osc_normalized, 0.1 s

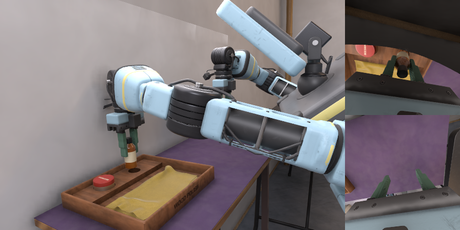R 437 -310 152, 0 0 -100, -25 -97 0, 70. L 669 69 90, -1 0 -100, -26 -97 1, 34. Base. Camera 289 733 327, 33 -93 -18, -94 -32 -6

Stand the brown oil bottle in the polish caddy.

[0.000, 0.000, 0.000, 0.000, 0.000, 0.000, -0.27, -0.008, -0.007, -0.024, 0.000, 0.000, 0.000, 1.00, 0.000, 0.000, 0.000]
